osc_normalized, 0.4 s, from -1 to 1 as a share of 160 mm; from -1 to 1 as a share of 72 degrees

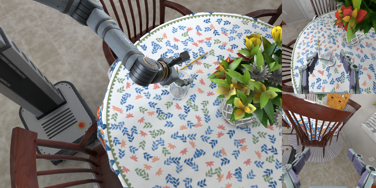R 599 -325 263, 30 82 -48, 95 -19 26, 106. L 465 574 247, 4 71 -71, 98 -17 -11, 68. Camera 716 248 997, -33 19 -93, 56 83 -3

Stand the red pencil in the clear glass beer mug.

[0.000, 0.000, 0.000, 0.000, 0.000, 0.000, -1.00, -0.047, -0.323, 0.179, 0.060, -0.080, 0.001, -1.00]
